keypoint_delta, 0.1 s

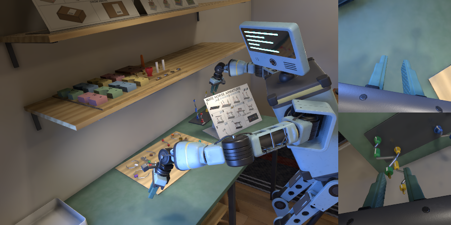R 275 711 1961, -24 94 25, -80 -4 -61, 32. L -175 784 914, -50 87 -4, -9 -1 100, 26. Base. Camera 916, -5 40 92, 99 12 0

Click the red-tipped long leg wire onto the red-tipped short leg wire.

R489484488480507474481492476 L500500500500501500500501500 B500500500
